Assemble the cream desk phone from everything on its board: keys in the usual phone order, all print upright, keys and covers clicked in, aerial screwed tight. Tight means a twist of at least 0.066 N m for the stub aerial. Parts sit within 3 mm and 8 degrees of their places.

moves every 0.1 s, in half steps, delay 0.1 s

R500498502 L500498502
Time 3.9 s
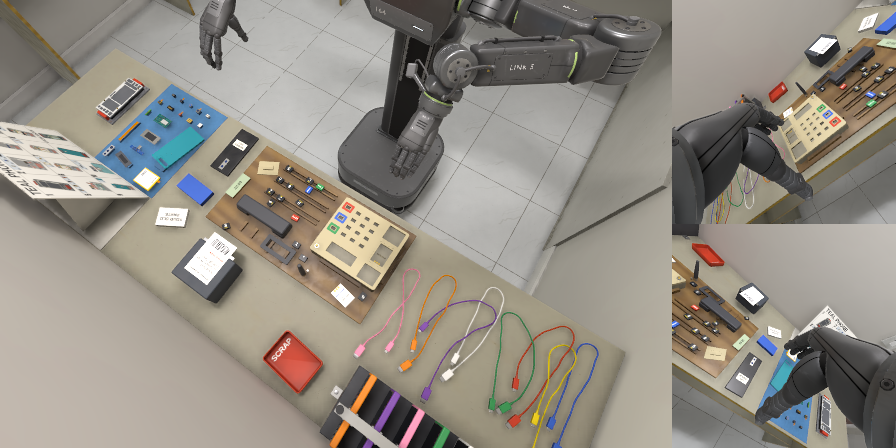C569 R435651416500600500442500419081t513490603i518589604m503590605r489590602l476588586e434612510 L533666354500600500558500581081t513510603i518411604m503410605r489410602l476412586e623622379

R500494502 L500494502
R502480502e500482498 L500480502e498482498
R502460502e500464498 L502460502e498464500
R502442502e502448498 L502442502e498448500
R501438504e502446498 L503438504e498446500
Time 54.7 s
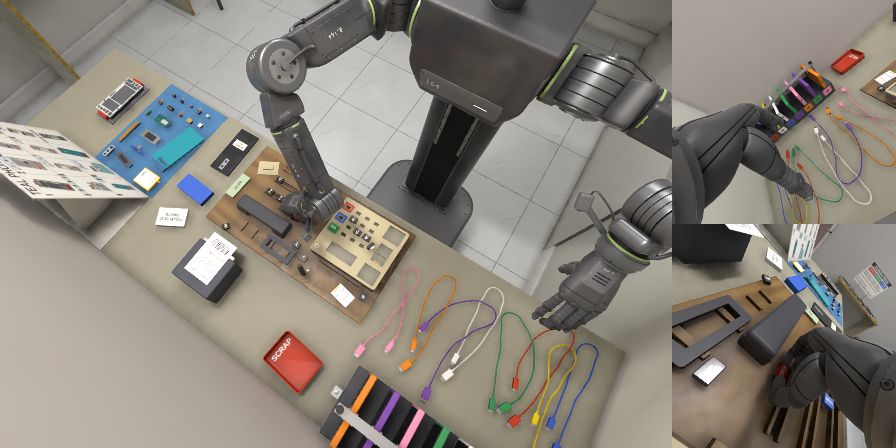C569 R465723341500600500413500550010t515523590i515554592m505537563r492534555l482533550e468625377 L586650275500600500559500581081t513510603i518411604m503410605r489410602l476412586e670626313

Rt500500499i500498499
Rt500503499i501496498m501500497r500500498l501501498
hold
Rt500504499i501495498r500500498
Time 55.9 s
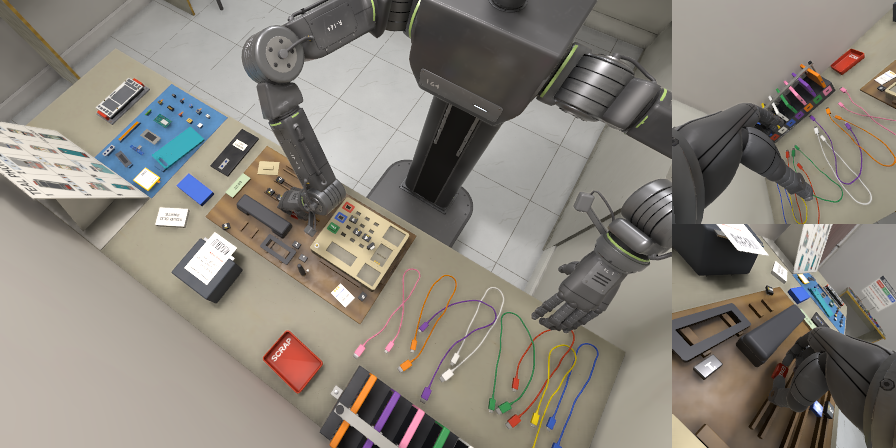C569 R465718341500600500407500536009t514523591i515552592m506537555r492534550l482534545e467619379 L586650275500600500559500581081t513510603i518411604m503410605r489410602l476412586e670626314

R536472507500398500500e463488559
R544476507500394500500e449508578
R547480509500392500500e445530591
R549484508500392498500e444548605
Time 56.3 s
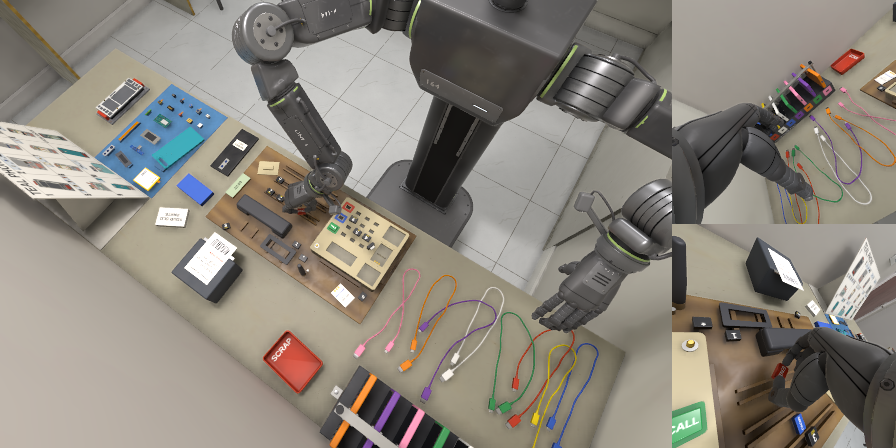C569 R471713341500600501402500482009t514523591i515552592m506538554r492535549l482534544e462616388 L586650275500600500559500581081t513510603i518411604m503410605r489410602l476412586e670626313

R549488508498392498500e450556612
R547490509498392498500e458560615
R547492509498392500500e466554611
R547492509498392500500e477550599
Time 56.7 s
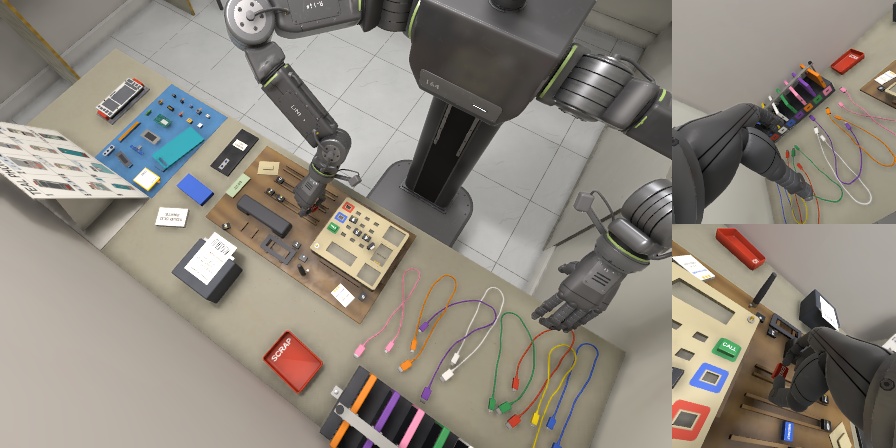C569 R478711342501600501425501433009t514523591i515552592m506538554r492535549l482535544e454623405 L586650275500600500559500581081t513510603i518411604m503410605r489410602l476412586e670626313

R547494509498392500500e487546586
R547496509498392498500e492526563
R547498509500392498500e496504531
R549500508500392498500e499486504 Le500498498
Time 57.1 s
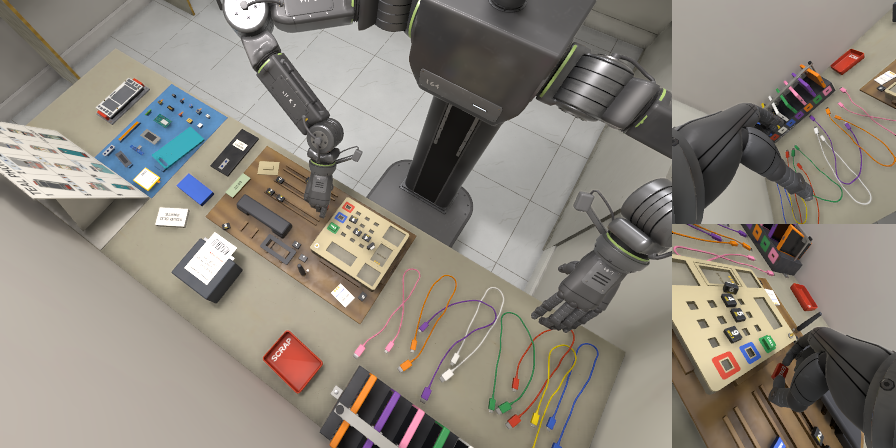C569 R486710343499600501478501402009t514523591i515552592m506538554r492535549l482535544e451631420 L586650275500600500559500581081t513510603i518411604m503410605r489410602l476412586e670626313

R546500507500396498500t501505498r499501499e502476479 Le502500498
R546498505499398496500e507464456
R542500504497406496500e506490460
R539500500497414496500e505514466
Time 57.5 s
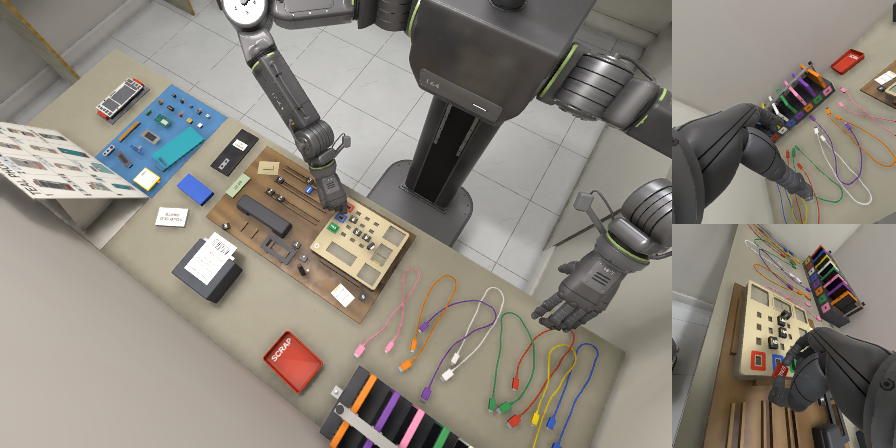C569 R495710345498600502546502411009t515523591i515552592m506538554r491536548l482535544e451627419 L586650275500600500559500581081t513510603i518411604m503410605r489410602l476412586e670626313

R533506501497430496500e503528475
R523508503499448496500e504530479
R513510503500470498500e503522485
hold
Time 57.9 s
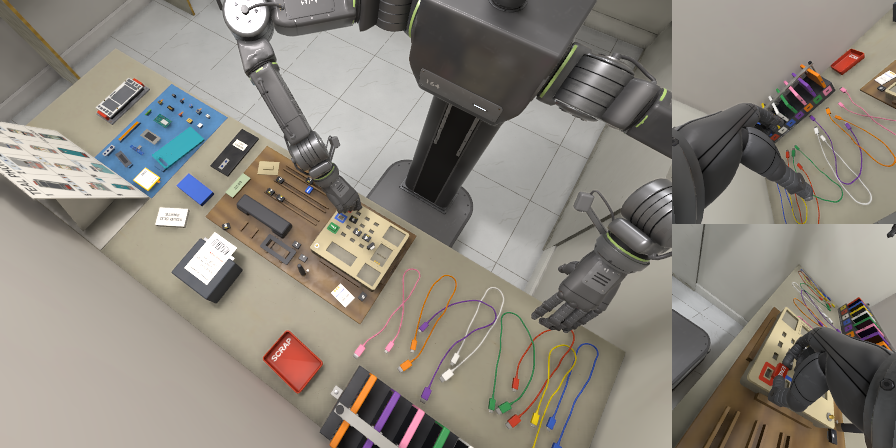C569 R500711345499600500577501436009t515523591i515552592m506538554r491536548l482535544e451630414 L586650275500600500559500581081t513510603i518411604m503410605r489410602l476412586e670626313

hold
hold
hold
R501508504498498500500t500505497i500496499
R503516504
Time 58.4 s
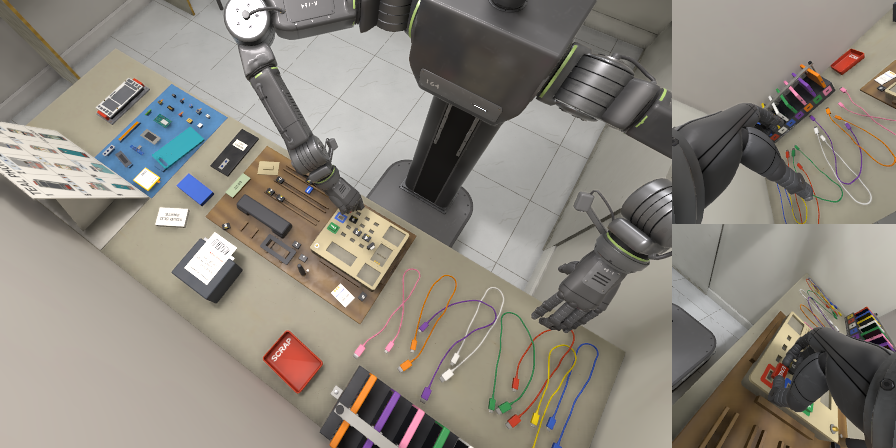C569 R501712345500600500582500443009t515523591i515552592m506538554r491536548l482535544e452631413 L586650275500600500559500581081t513510603i518411604m503410605r489410602l476412586e670626313

R503518504
R501516504500498500500
R500510502
R500506502t500503499i501496498
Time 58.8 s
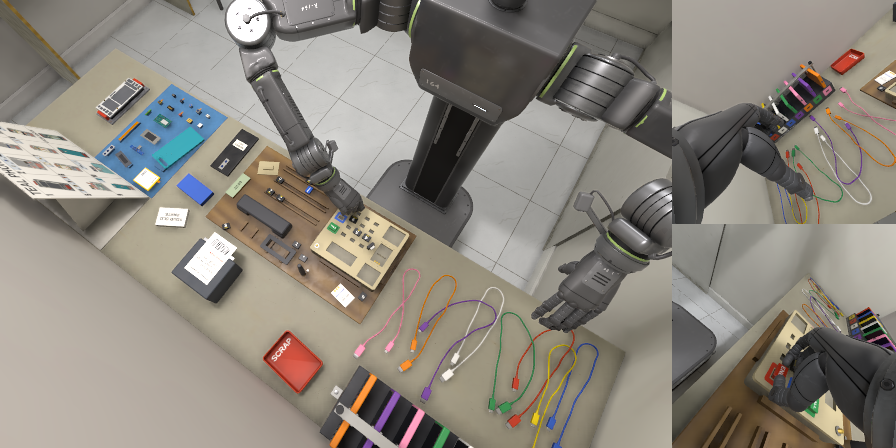C569 R502714345500600500583500444009t515524590i515553593m506538554r491536548l482535544e452633413 L586650275500600500559500581081t513510603i518411604m503410605r489410602l476412586e670626313

Rt500501500i500499500
R500504502t500499500i500501500
Rt500499500
Rt500498500i500503500
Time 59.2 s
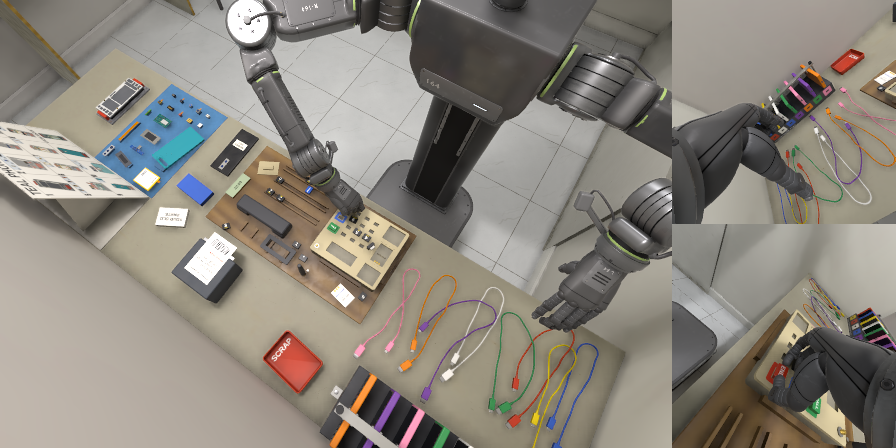C569 R502715345500600500583500444009t515524590i515553592m506538554r491536548l482535544e452633412 L586650275500600500559500581081t513510603i518411604m503410605r489410602l476412586e670626313

Rt499497500i499503500
Rt499495500i499504500
Rt499498500i499504500m500499503r500499502l500500501
Ri500502499m500499505r500499504
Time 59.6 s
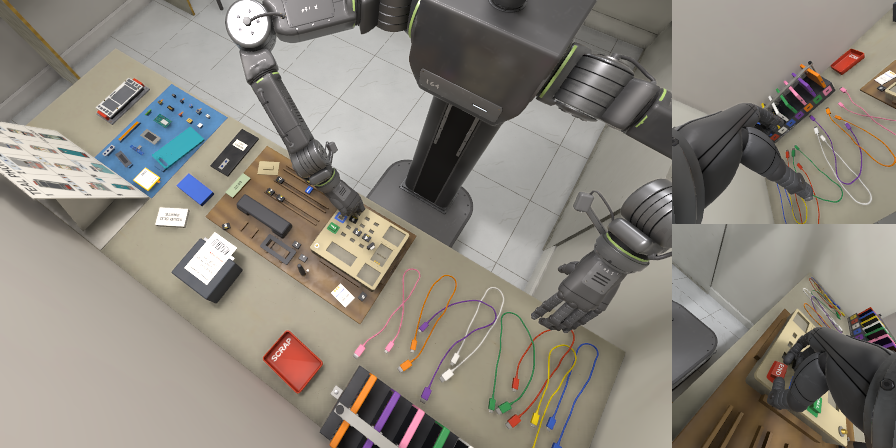C569 R501715345500600500583500444014t514521590i514557592m506538554r491536548l482535544e452634412 L586650275500600500559500581081t513510603i518411604m503410605r489410602l476412586e670626313

R500492502m500500505r500500503l500498505
R499486504i500499499m500500505r500499505l501498506
R491478508t500501500i500499500r500500503l500499502
R477476517l500500502
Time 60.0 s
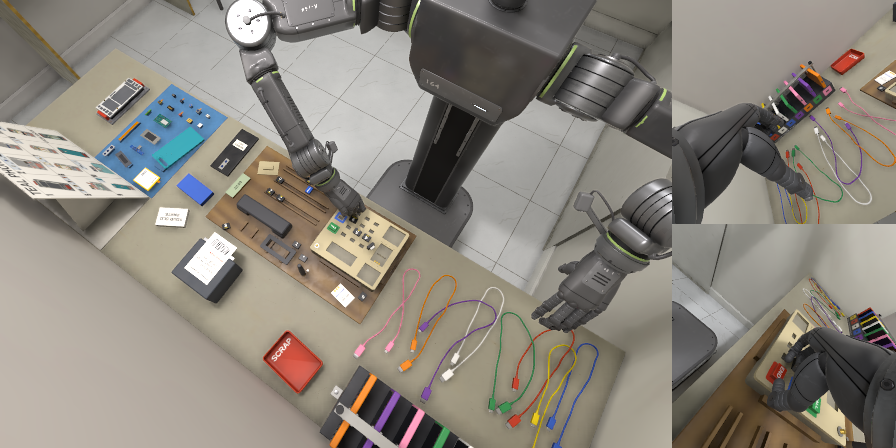C569 R501715345500600500583500444015t514520590i514559591m506537560r491535552l482533548e452633413 L586650275500600500559500581081t513510603i518411604m503410605r489410602l476412586e670626313

R447482531r500500501
R418490547
R396496560e495504595
R389500566r500499501l501500500e500506590
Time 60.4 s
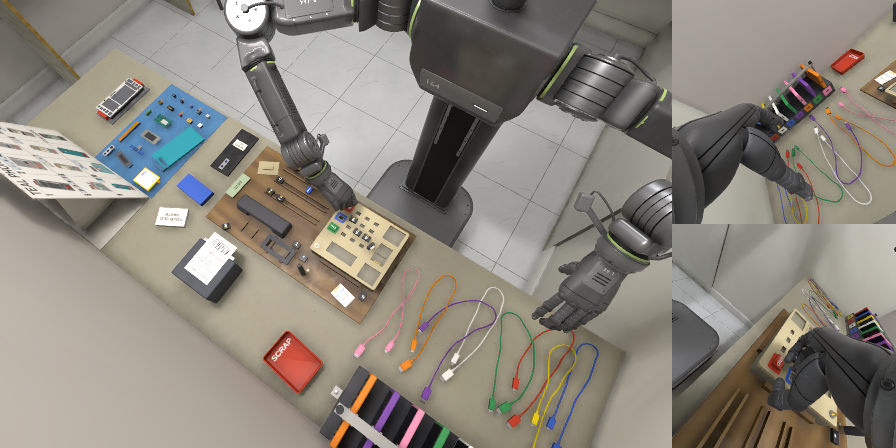C569 R494712349500600500583500444014t514521590i514558591m506537562r491535555l482533550e451633421 L586650275500600500559500581081t513510603i518411604m503410605r489410602l476412586e670626313

R402506559e503504573
R422512547e504508548
R447516531e503508526
R469518519e502508510
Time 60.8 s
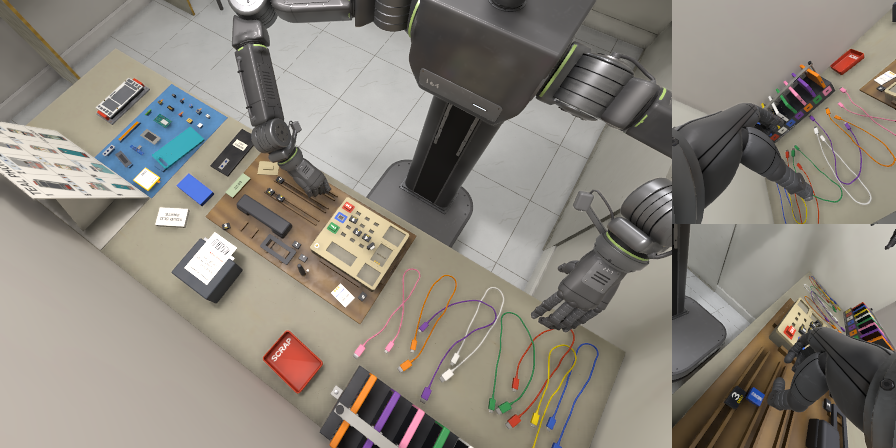C569 R478712359500600499583500444014t514521590i514558591m506537562r491534556l482533550e451634435 L586650275500600500559500581081t513510603i518411604m503410605r489410602l476412586e670626313

R486514511e500504502
hold
hold
hold
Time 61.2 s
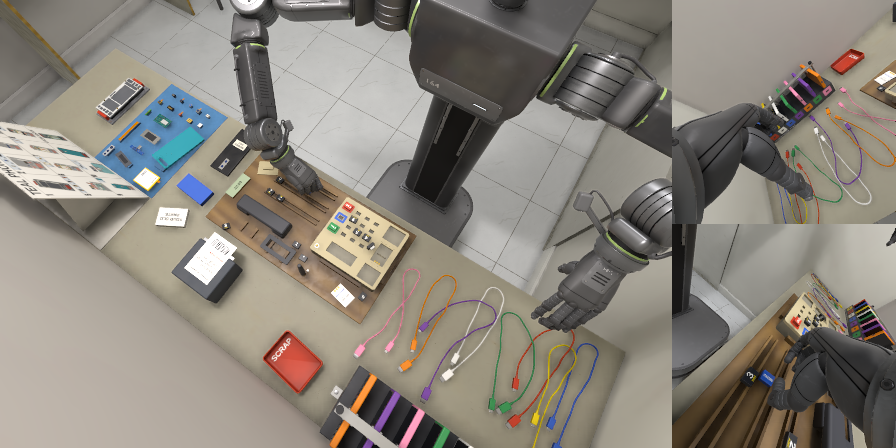C569 R474715361500600500583500444014t514521590i514558591m506537562r491534556l482533550e451635436 L586650275500600500559500581081t513510603i518411604m503410605r489410602l476412586e670626313

hold
hold
hold
R502498500
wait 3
R500518502
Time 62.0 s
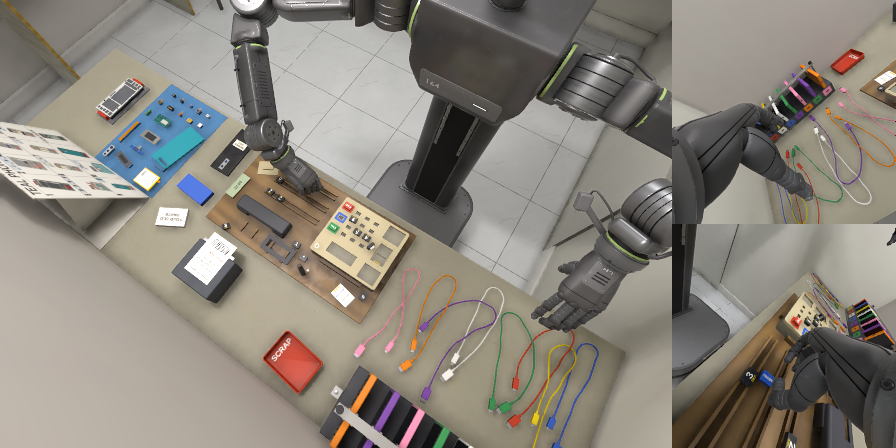C569 R474715361500600500583500444014t514521590i514558591m506537562r491534556l482533550e451635436 L586650275500600500559500581081t513510603i518411604m503410605r489410602l476412586e670626313

R500534502
R500544502
R500540502
R500530502
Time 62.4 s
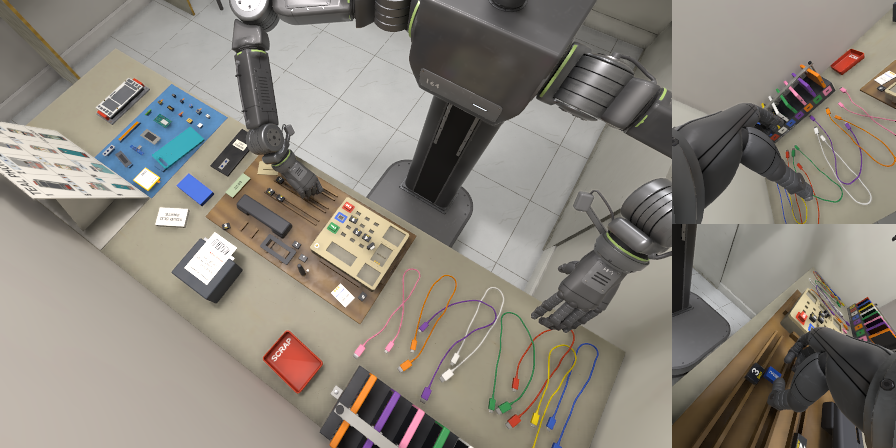C569 R474720361500600500583500445014t514521590i514558591m506537562r491534556l482533550e451637434 L586650275500600500559500581081t513510603i518411604m503410605r489410602l476412586e670626313

R500518502t500502500i500497500
R500508502t501505500i501495500
hold
Ri500495500
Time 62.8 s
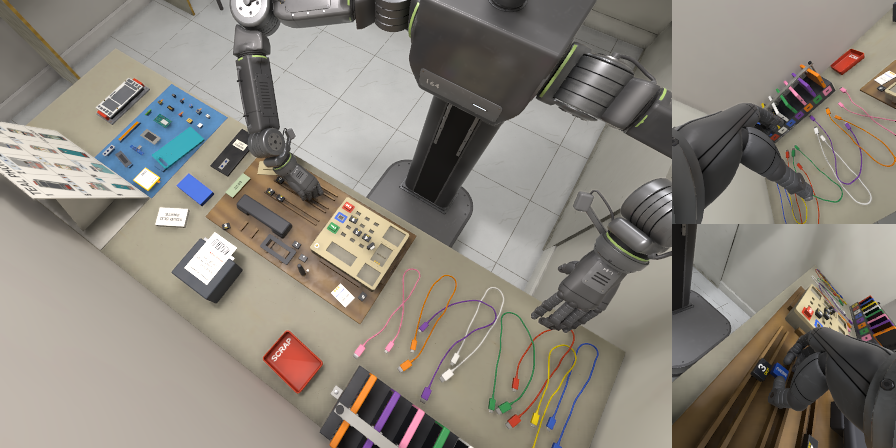C569 R474723361500600500583500445009t514524590i515555591m506537562r491534556l482533550e451639433 L586650275500600500559500581081t513510603i518411604m503410605r489410602l476412586e670626313

R500500502i500495500
Rt500501500i501495500
Rt499499500i500499500
Rt500501499i500498499r500500499
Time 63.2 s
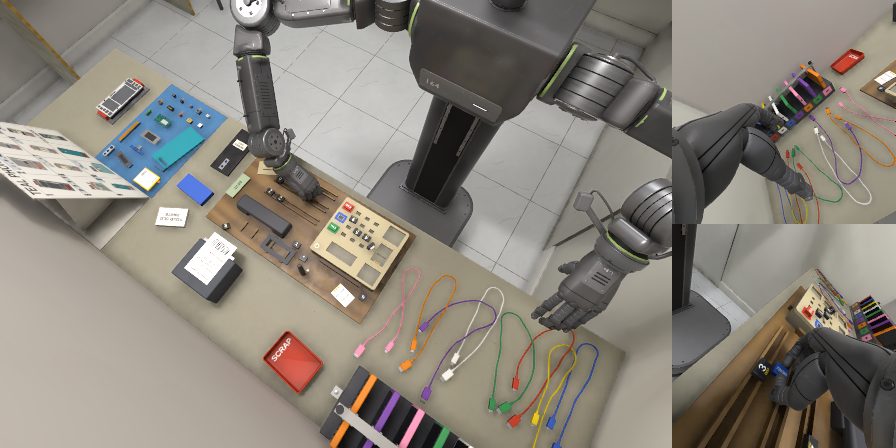C569 R474723361500600500583500445005t515525590i515550592m506537562r491534556l482533550e451639433 L586650275500600500559500581081t513510603i518411604m503410605r489410602l476412586e670626313

Rt500503498i500497498m500500497r500500497l500500498
R500494502
R500486502t501504499i501496498l501500498
R502474500500496500500i501495498m500500497r500500498l501500498
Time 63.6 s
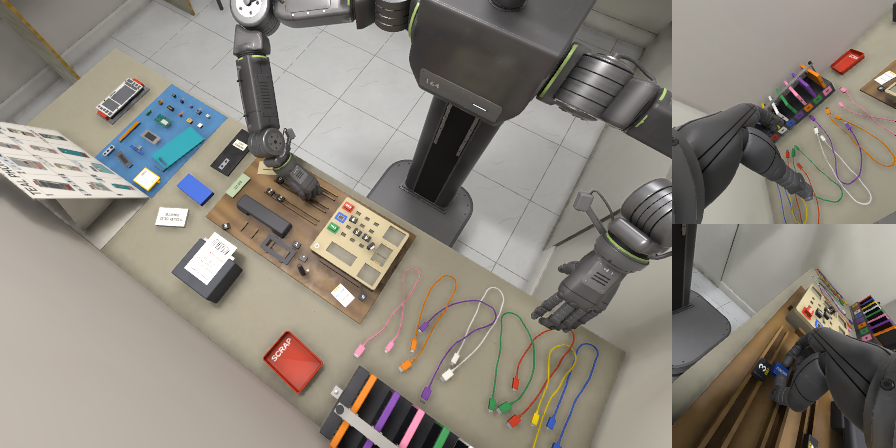C569 R474723361500600500583500444005t515526590i515550592m506537560r491534554l482533548e451639433 L586650275500600500559500581081t513510603i518411604m503410605r489410602l476412586e670626313

R504464499500486500500r500500498
R513456491500464500500m500500497r500500498l500500498
R523452481500440500500e497484444
R536454466500418500500t500505498m500500498r500501498l500501498
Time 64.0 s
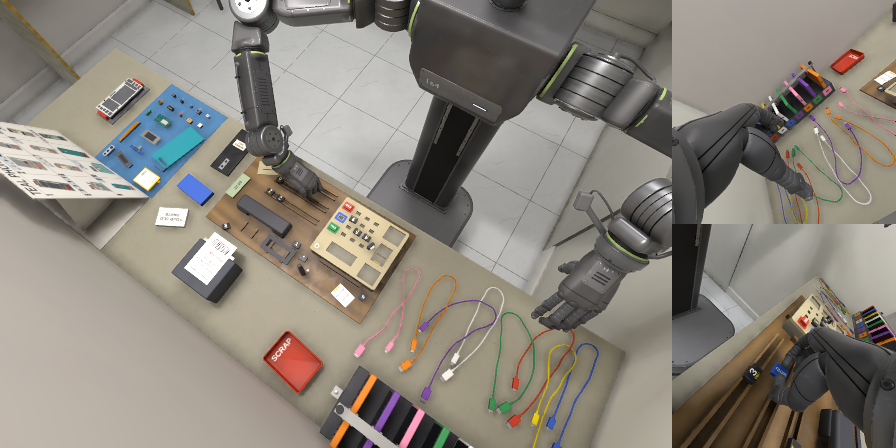C569 R475717360500600500589500454005t515525590i515549592m506537556r492533551l482533546e451637433 L586650275500600500559500581081t513510603i518411604m503410605r489410602l476412586e670626313

R549458451500402500500
R560470443500392500500
R565478440502390500500e528498349
R567486439502388500500m500501499r500501499l500501499e545482333
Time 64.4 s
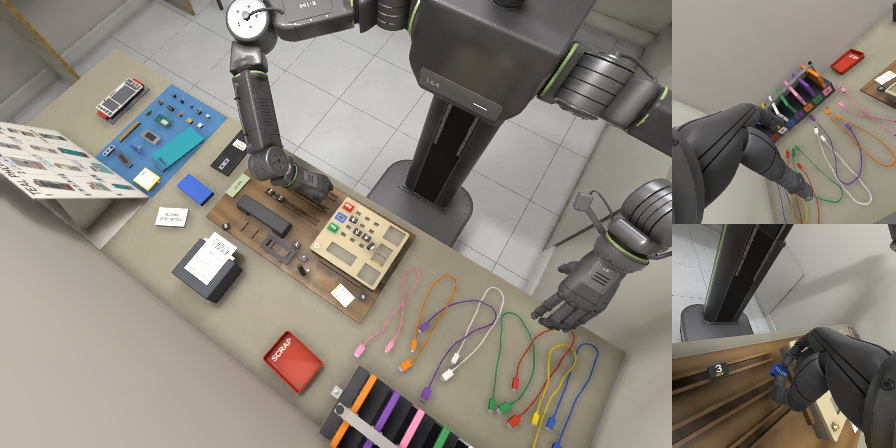C569 R482711352500600499600500509005t515525590i515549592m506537555r492534550l482534544e451636417 L586650275500600500559500581081t513510603i518411604m503410605r489410602l476412586e670625313

R567490439500390500500e563458330
R562494442500398500500e576456342
R553498450500412500500e581460365 Le498496498
R538506466500434500500e566482403 L501498504
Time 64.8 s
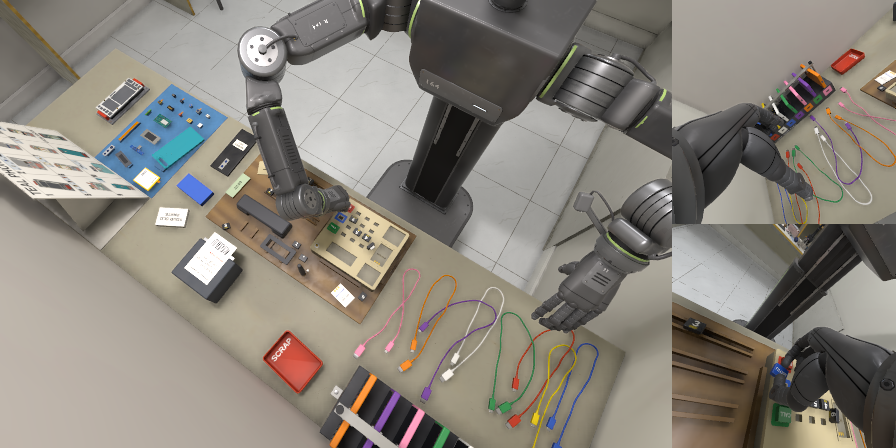C569 R492710343500600500580500560006t515525590i515549592m506538554r492535549l482535544e460631389 L586650275500600500559500581081t513510603i518411604m503410605r489410602l476412586e670626313

R522512479500456500500e543498440
R511510492e523506471
R504506499498490500500e510506488
hold
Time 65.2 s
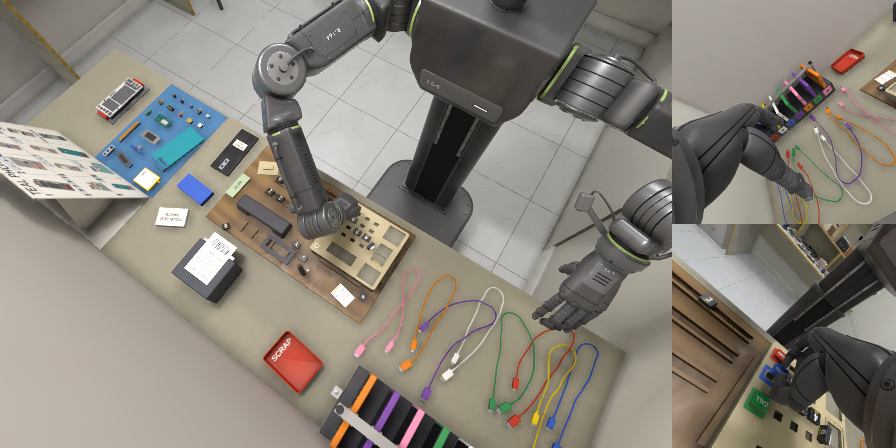C569 R497711338501600501558499582006t515525590i515549592m506538554r492535549l482535544e468629377 L586650275500600500559500581081t513510603i518411604m503410605r489410602l476412586e670626313

hold
hold
hold
hold
R499500504
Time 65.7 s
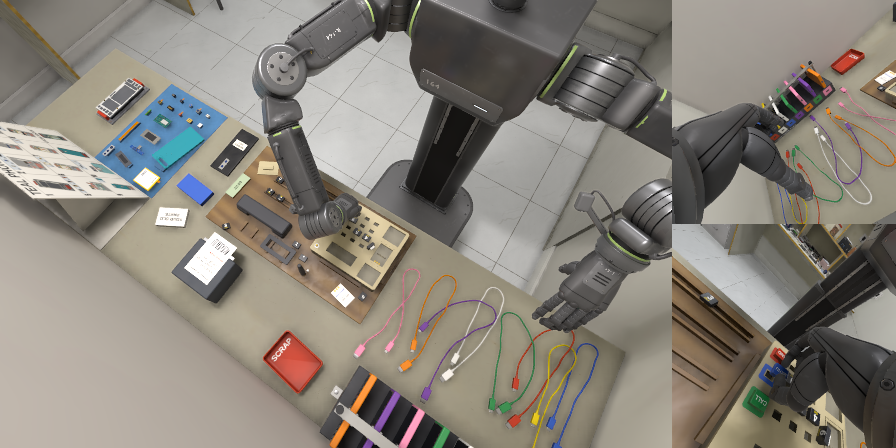C569 R497712337500600500557500582006t515525590i515549592m506538554r492535549l482535544e469629376 L586650275500600500559500581081t513510603i518411604m503410605r489410602l476412586e670626313

R497500505
R497500505
R497500505
hold
hold
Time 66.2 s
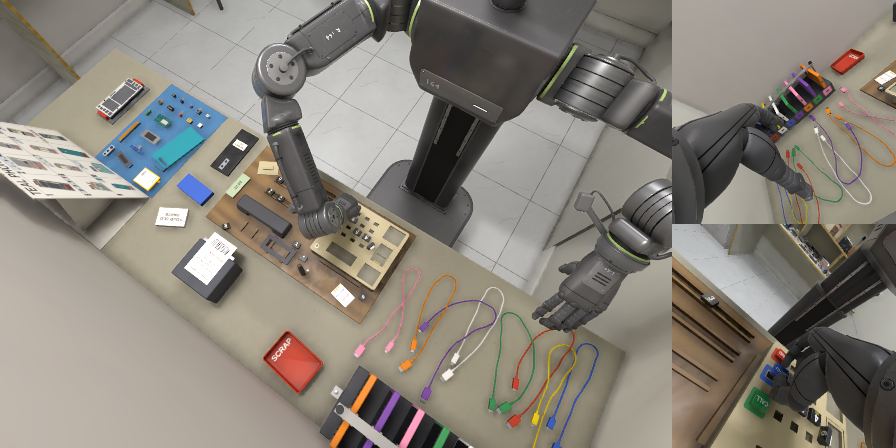C569 R497712338500600500557500582006t515525590i515549592m506538554r492535549l482535544e468629377 L586650275500600500559500581081t513510603i518411604m503410605r489410602l476412586e670626313

hold
R500508502
R501514504500502502500
R501518504
R501516504
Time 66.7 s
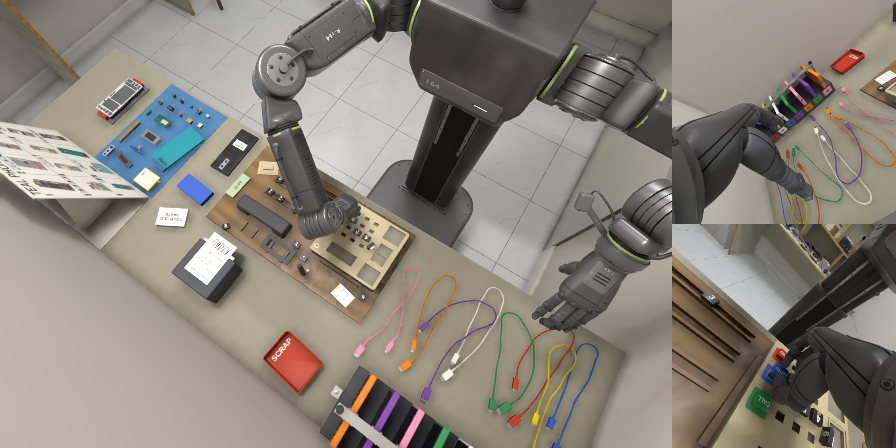C569 R497713338500600500557500582006t515525590i515549592m506538554r492535549l482535544e468630377 L586650275500600500559500581081t513510603i518411604m503410605r489410602l476412586e670626313

R500510502
R500506502t500504498i500497499
Rt500501500i500499500
Rt500499500i500501500
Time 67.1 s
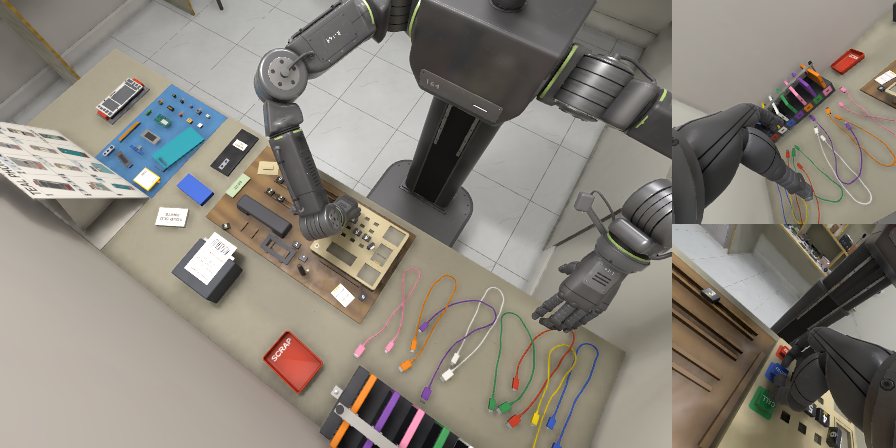C569 R497715338499600500558500582006t515525590i515549592m506538554r492535549l482535544e469631376 L586650275500600500559500581081t513510603i518411604m503410605r489410602l476412586e670626313

Rt500498500
Rt500497500i500502500
Rt500496500i500506500m500499502r500500502l500500501
Rt499499500i499505500m500499505l500500503
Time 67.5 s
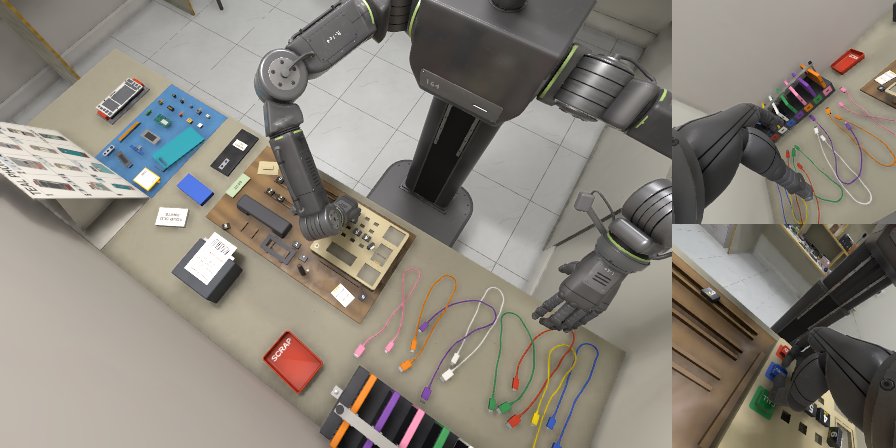C569 R497715338499600500558500582007t515524590i515550592m506538554r492535549l482535544e469632376 L586650275500600500559500581081t513510603i518411604m503410605r489410602l476412586e670626313

Ri499504500m500499506r500498503l500499503
Rt500501500m500500505r500498503l500500503
R498492502m500500503r500499503l501498503
R497486505t500498500i500502500m500500502
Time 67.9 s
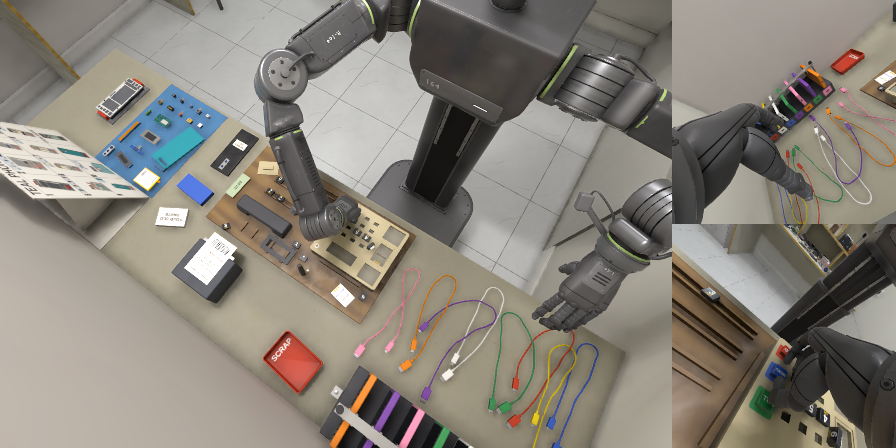C569 R497715338499600500558500582011t514523590i514556592m506536559r492534551l482534546e469632376 L586650275500600500559500581081t513510603i518411604m503410605r489410602l476412586e670626313

R491478516r500500502l500499502e489482508
R478478533e482474522
R456482562l500500501
R433490589r500501501
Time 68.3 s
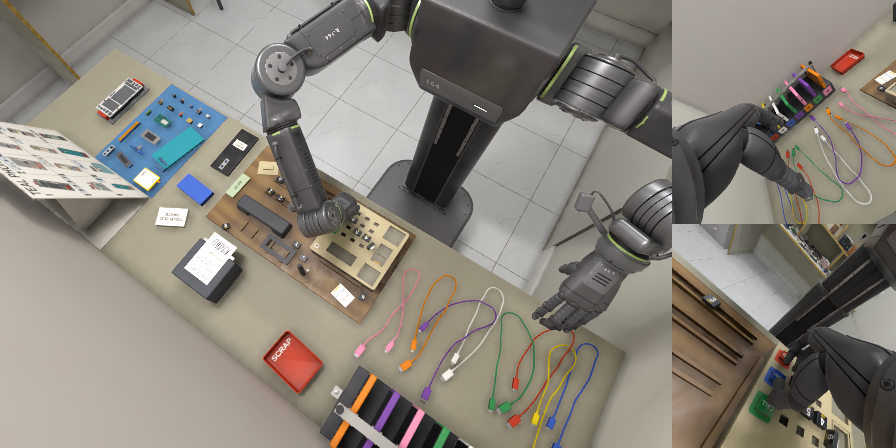C569 R496713339499600500558500582013t514521590i514558592m506536562r492533554l482533549e467629378 L586650275500600500559500581081t513510603i518411604m503410605r489410602l476412586e670626314

R417494611e440482596
R412498620502502500500e444482605
R422502608e456488595
R438508588e469492578
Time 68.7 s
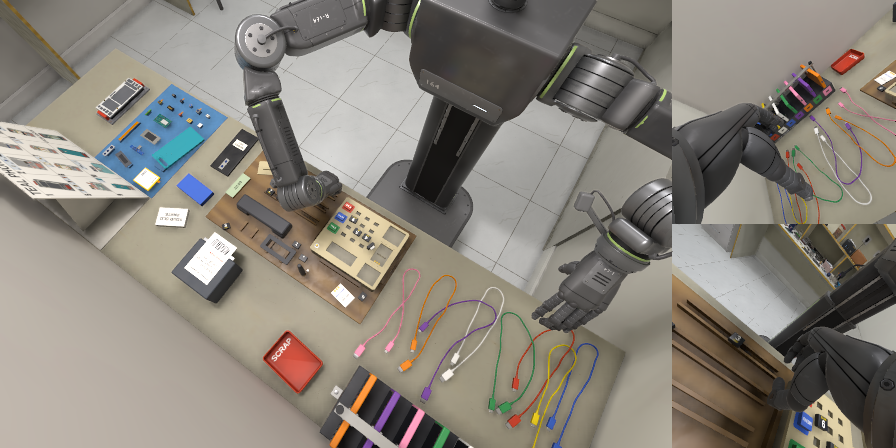C569 R486711353499600499558501582014t514521590i514558592m506536562r492534555l482533550e458625393 L586650275500600500559500581081t513510603i518411604m503410605r489410602l476412586e670626313

R457512560e482498551
R473516538
R486512519
R494506509500500500500
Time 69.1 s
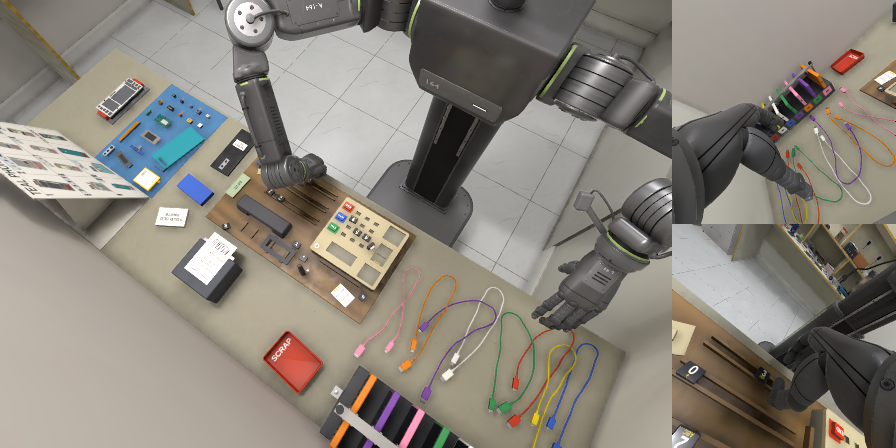C569 R475713368500600500559500581014t514521590i514558592m506536562r492534556l482533550e454624404 L586650275500600500559500581081t513510603i518411604m503410605r489410602l476412586e670626313

R499502504
hold
hold
hold
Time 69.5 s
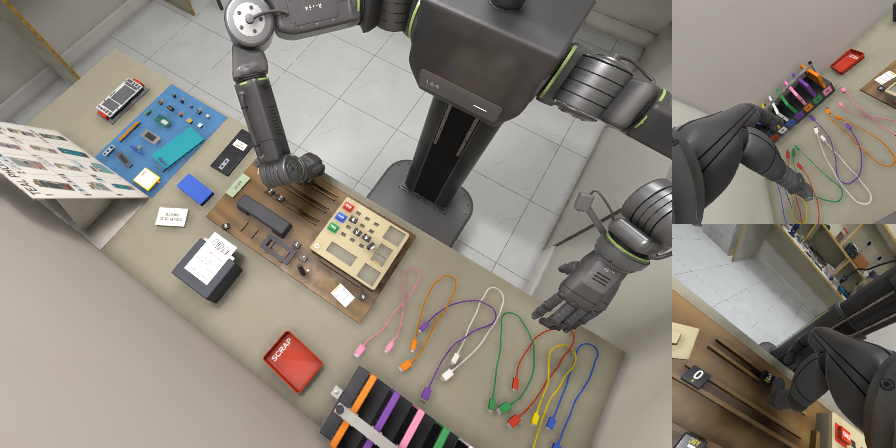C569 R474714368500600500559500581014t514521590i514558592m506536562r492534556l482533550e454625404 L586650275500600500559500581081t513510603i518411604m503410605r489410602l476412586e670626313

hold
hold
R502498500
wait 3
R500500502
hold
hold
R501518504
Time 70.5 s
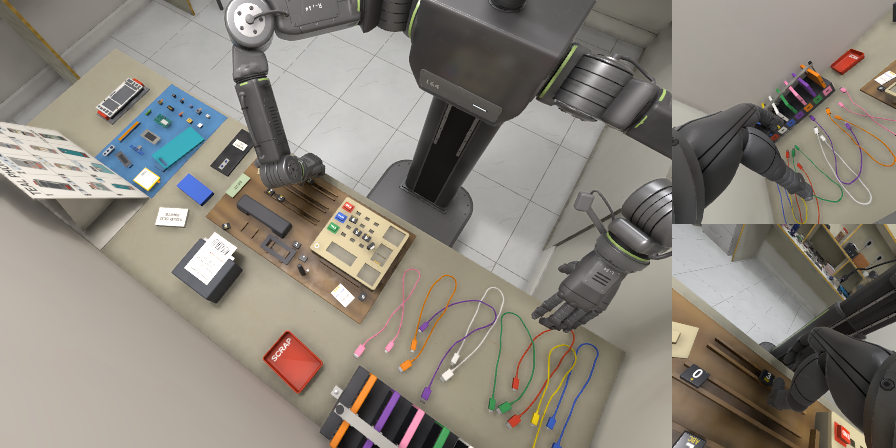C569 R475714368500600500559500581014t514521590i514558592m506536562r492534556l482533550e454625404 L586650275500600500559500581081t513510603i518411604m503410605r489410602l476412586e670626313

R501536504500498500500
R501544504
R500540502
R500530502
